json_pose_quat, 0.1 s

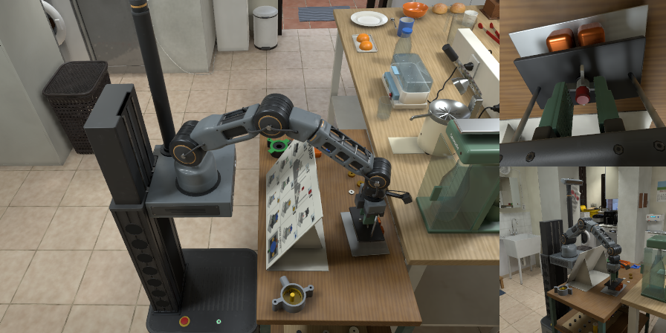R 618 -156 971, 1 0 -100, 7 -100 0, 27. Base. Camera 301 -969 1964, -4 72 -69, 100 2 -4
{"arm": {"position": [0.618, -0.156, 0.971], "rotation": [0.002, 0.999, 0.037, 0.006], "gripper": 0.027}, "base": [0.000, 0.000, 0.000]}

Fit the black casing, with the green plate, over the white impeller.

{"arm": {"position": [0.618, -0.156, 0.978]}}
